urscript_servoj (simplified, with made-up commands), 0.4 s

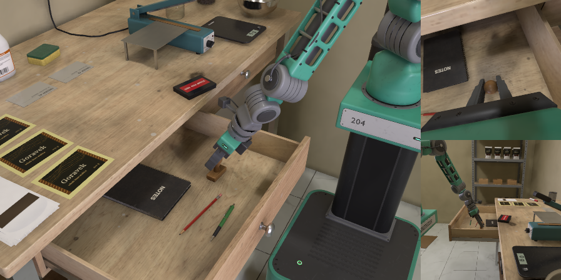R joints 33 15 48 90 24 10 49, 373 -371 47, 0 -48 -87, -100 1 0, 30. Torso joints 530. Camera 1198 92 829, -69 -40 -60, -50 86 1
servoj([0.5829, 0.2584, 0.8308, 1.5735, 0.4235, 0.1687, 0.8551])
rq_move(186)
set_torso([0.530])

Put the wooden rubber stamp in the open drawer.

servoj([0.5853, 0.2576, 0.8299, 1.5738, 0.4203, 0.1707, 0.8528])
rq_move(117)
